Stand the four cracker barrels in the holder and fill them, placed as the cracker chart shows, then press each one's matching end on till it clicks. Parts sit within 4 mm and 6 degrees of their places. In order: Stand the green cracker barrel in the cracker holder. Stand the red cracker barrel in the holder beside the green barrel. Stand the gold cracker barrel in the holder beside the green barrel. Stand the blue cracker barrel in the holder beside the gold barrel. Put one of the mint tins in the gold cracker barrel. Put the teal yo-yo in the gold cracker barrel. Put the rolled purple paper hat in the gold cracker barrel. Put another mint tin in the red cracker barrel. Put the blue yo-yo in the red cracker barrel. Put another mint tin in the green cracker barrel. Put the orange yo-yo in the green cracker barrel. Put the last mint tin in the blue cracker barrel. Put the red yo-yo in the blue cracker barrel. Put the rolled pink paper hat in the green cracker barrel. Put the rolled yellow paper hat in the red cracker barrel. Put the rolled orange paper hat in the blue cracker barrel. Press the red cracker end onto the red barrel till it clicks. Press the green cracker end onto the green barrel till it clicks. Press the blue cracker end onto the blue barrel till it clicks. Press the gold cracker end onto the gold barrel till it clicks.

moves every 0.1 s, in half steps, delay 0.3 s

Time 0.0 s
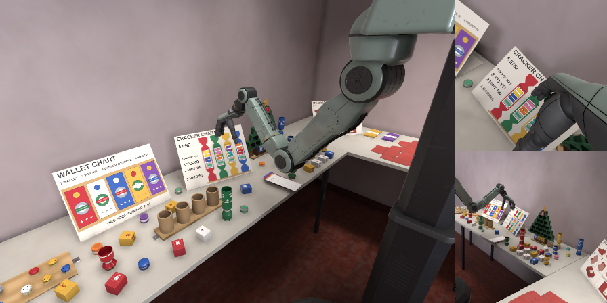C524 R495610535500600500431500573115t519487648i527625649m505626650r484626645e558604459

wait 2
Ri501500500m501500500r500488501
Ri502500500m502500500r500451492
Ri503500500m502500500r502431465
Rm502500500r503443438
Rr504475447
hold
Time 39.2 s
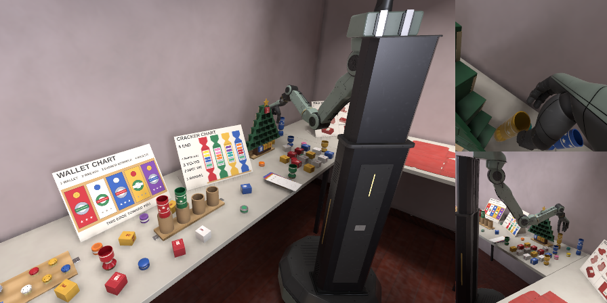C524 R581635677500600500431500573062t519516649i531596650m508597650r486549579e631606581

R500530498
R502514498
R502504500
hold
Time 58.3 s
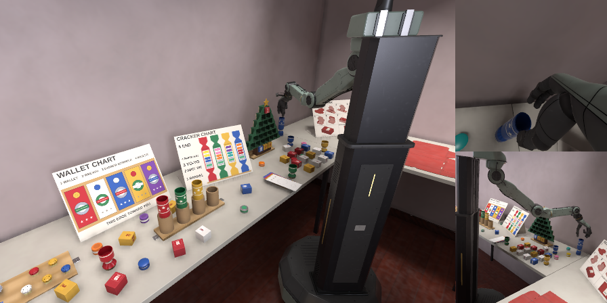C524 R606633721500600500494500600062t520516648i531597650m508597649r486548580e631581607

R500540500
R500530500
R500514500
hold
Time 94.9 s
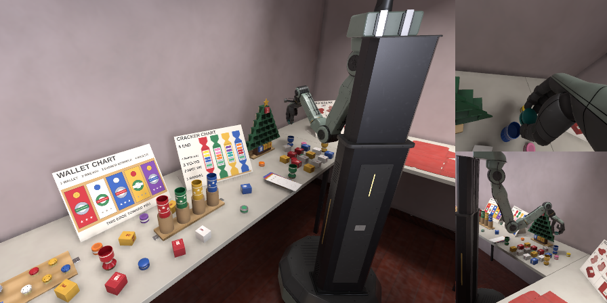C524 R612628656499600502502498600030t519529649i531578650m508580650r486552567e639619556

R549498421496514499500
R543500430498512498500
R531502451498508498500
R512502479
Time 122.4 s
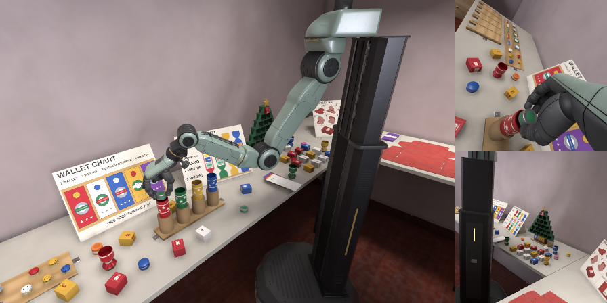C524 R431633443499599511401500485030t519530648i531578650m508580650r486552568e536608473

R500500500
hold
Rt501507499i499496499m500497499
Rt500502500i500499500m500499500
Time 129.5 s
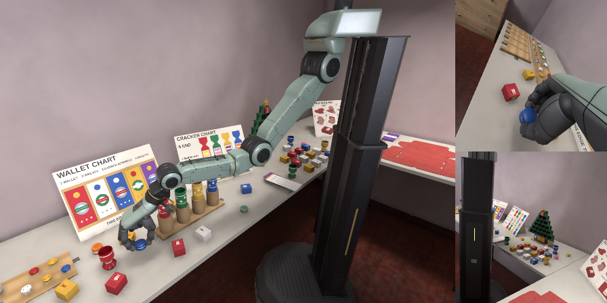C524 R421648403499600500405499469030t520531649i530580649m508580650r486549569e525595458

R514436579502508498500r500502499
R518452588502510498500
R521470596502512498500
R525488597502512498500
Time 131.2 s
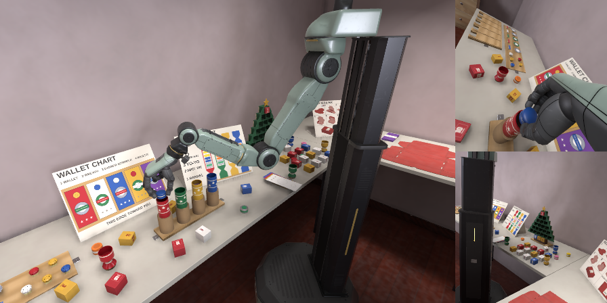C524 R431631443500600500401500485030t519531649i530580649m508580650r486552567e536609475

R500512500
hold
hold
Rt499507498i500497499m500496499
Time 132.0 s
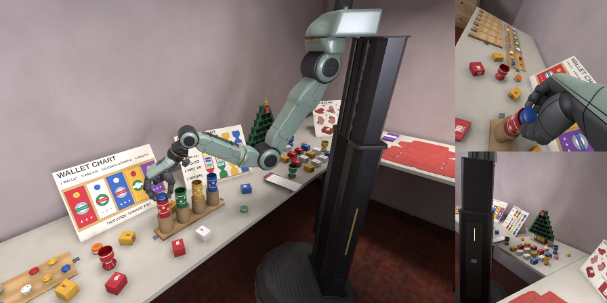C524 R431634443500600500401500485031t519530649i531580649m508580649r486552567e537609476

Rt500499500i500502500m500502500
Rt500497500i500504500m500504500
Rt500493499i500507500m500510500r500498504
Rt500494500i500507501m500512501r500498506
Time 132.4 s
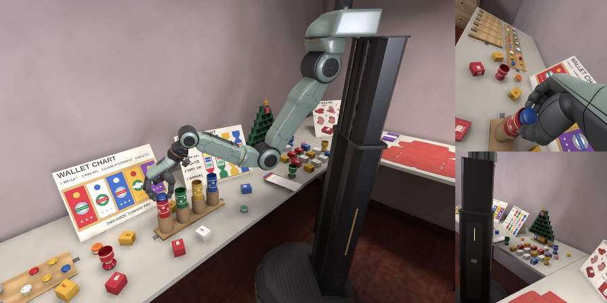C524 R431634443500600500401500485034t519528649i531582649m508581649r486552567e537609476

Rm501508500r500499506
Ri500502500m501501500r500499507
Rr500499506
Rm500498500r500499505
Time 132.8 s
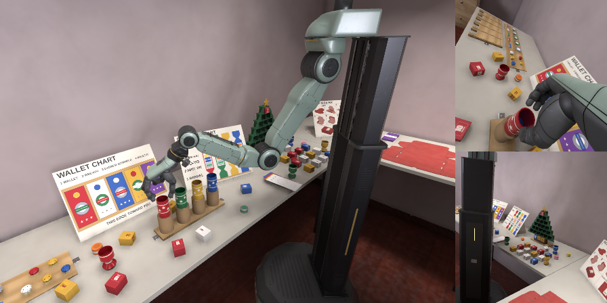C524 R431634443500600500401500485050t519522649i531590650m508593650r487550573e537609476

Rr500499502
R502494500
R506480499
R514468497
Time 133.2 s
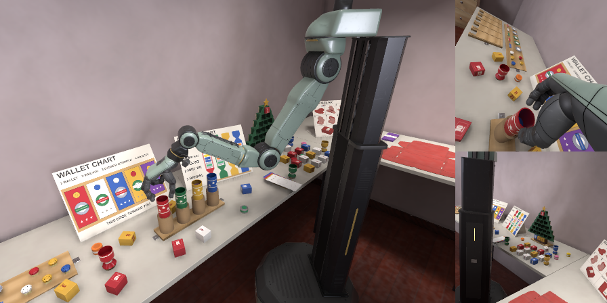C524 R431634443500600500401500485050t519521649i531590650m508591649r487549579e537609476

R535466493500496500500
R559474488500494498500
R579486486500492498500
R589496484500490498500
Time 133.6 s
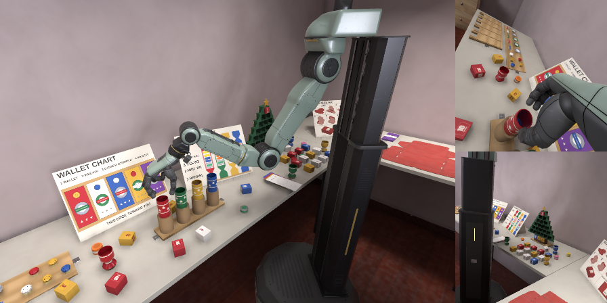C524 R435629443499600500401499484050t519522649i531590650m508591649r487548579e538610475

R584506483500490498500
R573516486500492498500
R553528489
R533532493500498498500
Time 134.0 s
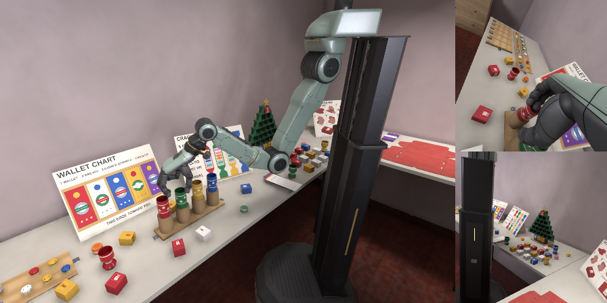C524 R453627439499600500403499478050t519522649i531590650m508591649r487548579e550616477

R516520497500498498500
R504508499
hold
hold
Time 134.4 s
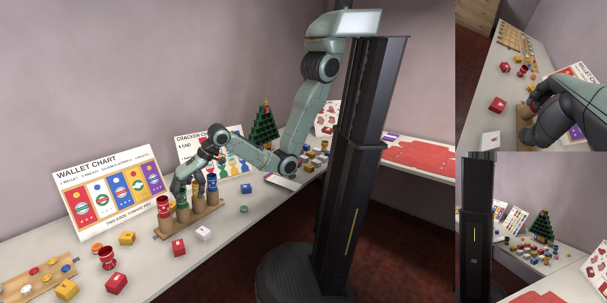C524 R461632437500600500403500475050t519522649i531590650m508591649r487548579e558619478

B499500500
B493500499
B482500498
B471500502
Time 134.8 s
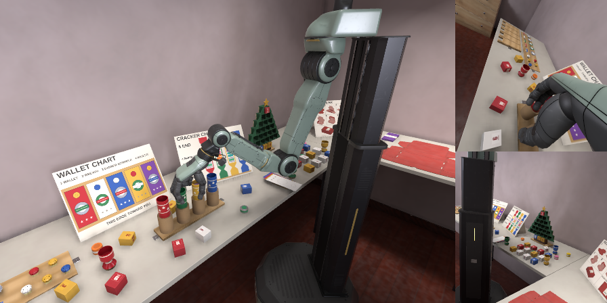C524 R461633437500600499403500475050t519522649i531590650m508591649r487548579e557619478

B461499508
B453499507
B447498504
B445498503
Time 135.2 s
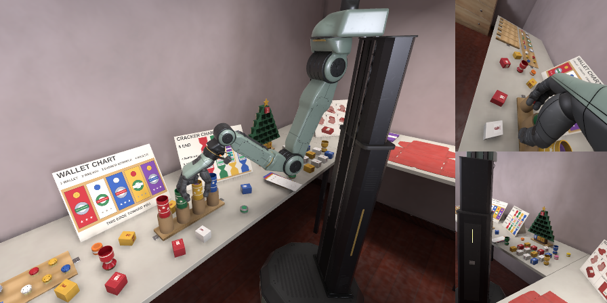C524 R471633441501600499402501478050t519522649i531590650m508591649r487548579e569619479

B445498500
B448498498
B453498498
B461498497
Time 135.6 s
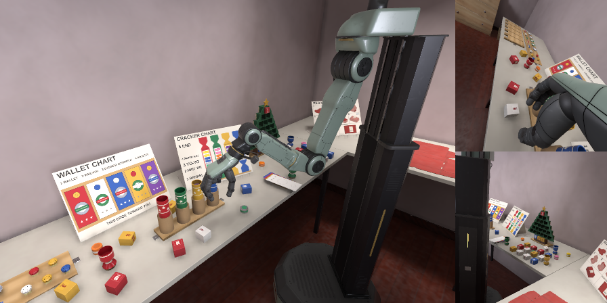C524 R495632441500600499402500479050t519522649i531590650m508591649r487548579e593619479

B471498497
B482498497
B493498496
R496502501 B500498490
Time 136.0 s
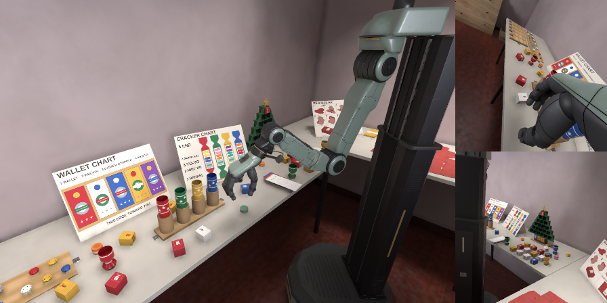C524 R513632441500600499402500480050t519522649i531590650m508591649r487548579e610619478

B502498480
R498500502 B502498469
B502498460
B503498452
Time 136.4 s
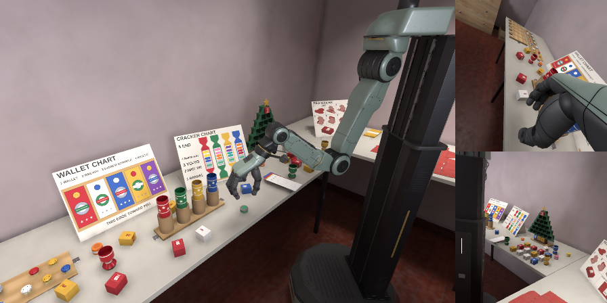C524 R512633445500600500402500482050t519522649i531590650m508591649r487548579e611619479

R498500502 B503498446
B503498442
B503498440
B504498440
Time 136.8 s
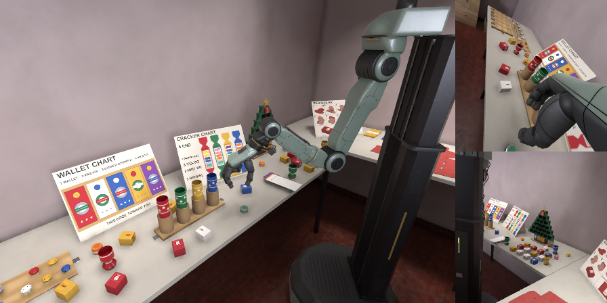C524 R506632468500600499400500497050t519522649i531590650m508591649r487548579e609619487

B503498443
B502498449
B502498455
B502498464
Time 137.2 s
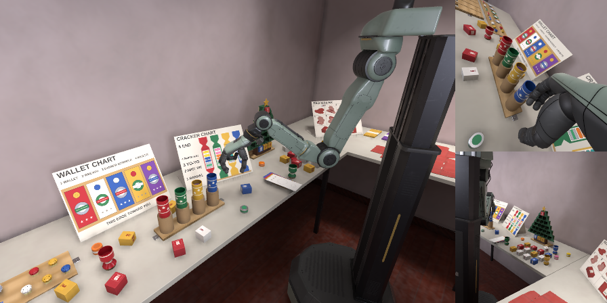C524 R504632497500600499401500515050t519522649i531590650m508591649r487548579e608619497

B501498475
R500500498 B500498486
R501500496
R501500496
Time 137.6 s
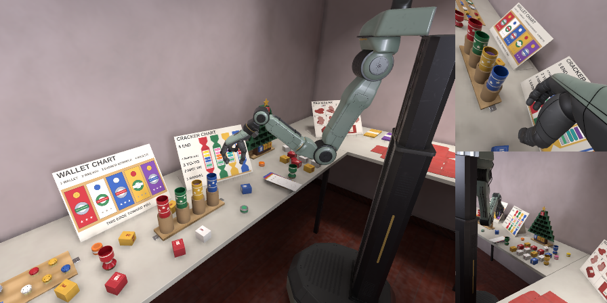C524 R505632515500600499403500526050t519522649i531590650m508591649r487548579e609619503

hold
hold
R506500478500494500500 B500500500
R511502453500490500500
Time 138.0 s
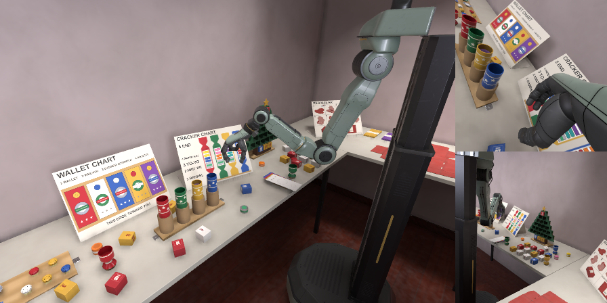C524 R505632516500600499404500527050t519522649i531590650m508591649r487548579e609619503

R517506431500486500500
R522510416500480500500
R523518410500478500500
R523530410500478500500
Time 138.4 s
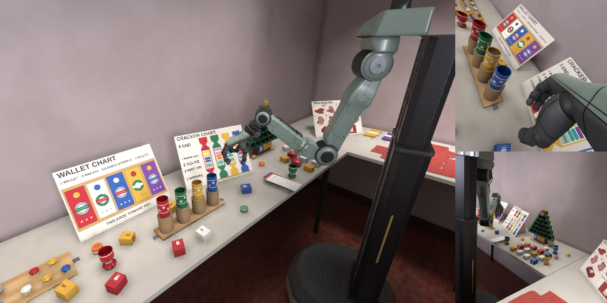C524 R507633506500600499402500520050t519522649i531590650m508591649r487548579e611620501

R522546414500480500500
R521558422498482500500
R518572435498486500500
R513580451498488500500
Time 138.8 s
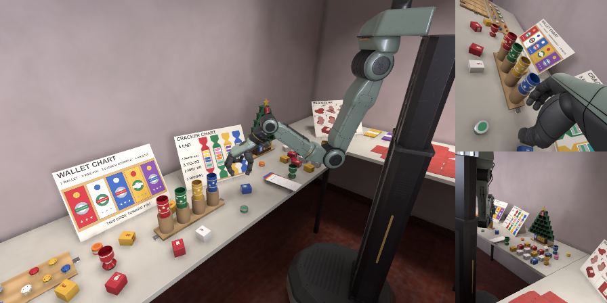C524 R512640487500600501400500504050t519522649i531590650m508591649r487548579e618621497

R508578470
R505570485498496500500
R503556493
R500542498
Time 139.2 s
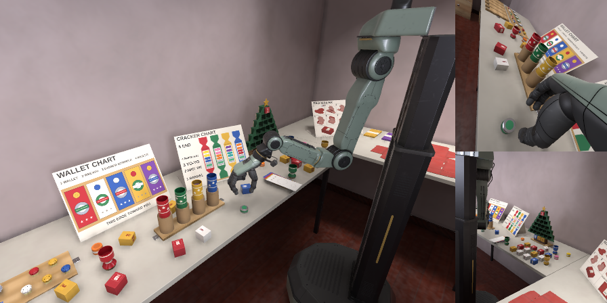C524 R514656475500600500400500495050t519522649i531590650m508591649r487548579e625623497

R500522500
hold
hold
R500520500
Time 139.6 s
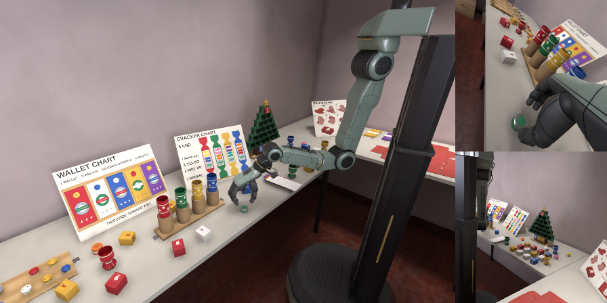C524 R515665474500600500400500494050t519522649i531590650m508591649r487548579e628623497

R500542498
R500544498
R500534500
R500520502
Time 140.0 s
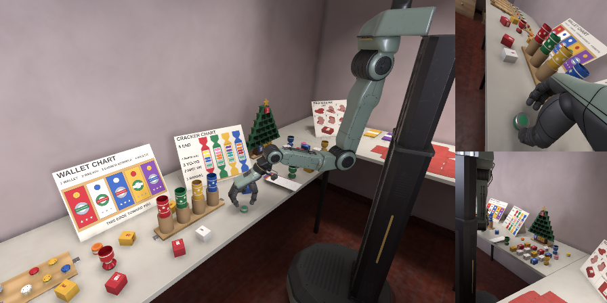C524 R515670474500600500400500494050t519522649i531590650m508591649r487548579e628623497

hold
hold
hold
Rt500504500i500497500m500497500
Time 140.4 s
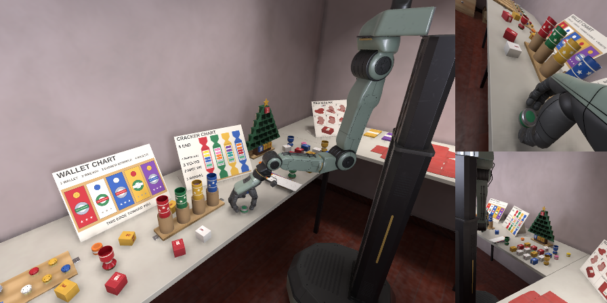C524 R514675474500600500400500494050t519522649i531590650m508591649r487548579e629623497

Rt500505500i500496500m500496500
Rt500505500i500496500m500496500
Rt500505500i500496500m500496500
Rt500504500i500496500m500496500
Rt500504500i500496500m500496500
Rt500505500i500496500m500496500
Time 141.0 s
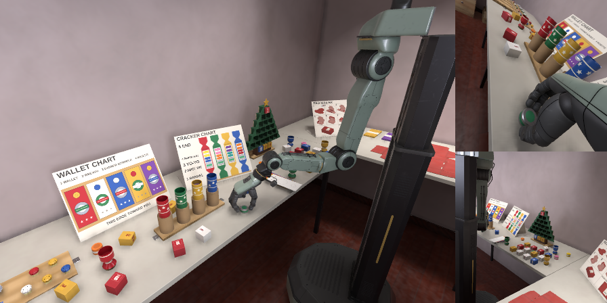C524 R514675474500600500400500494041t519527649i531586650m508587649r487548579e629623497

Rt500505500i500496500m500496500
Rt500501499i499500500m500501500
Rt501505498i500499499m500499499
Rt501509498i500497499m500497499r500500497
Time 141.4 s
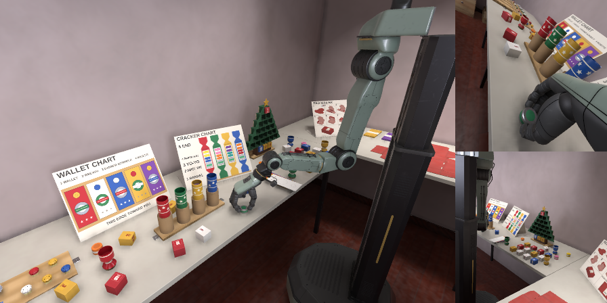C524 R514675474500600500400500494032t519530649i531582650m508582650r487548579e629623497

Rt501510498i500495499m500495499r500500496
R500488500
R500466500i499494499r500500497
R498440498r500500497
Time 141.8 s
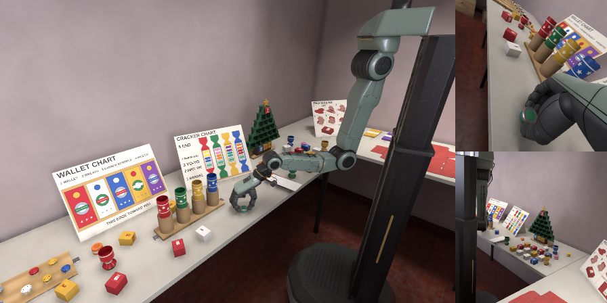C524 R514675474500600500400500494031t519532648i531582650m508582650r487548578e629623497

R493418497i499495499r500500497
R487408496502502500500r500501497
R476402494
R465404491500504498500r500501497
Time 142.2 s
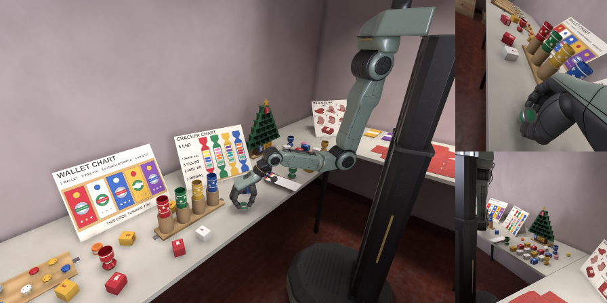C524 R514665474500600500400500494031t519532648i531582650m508582650r487548573e627623497

R453406487500504498500
R442414485500506498500r500501498
R431426483500508500500
R420438479502508500500r500502499
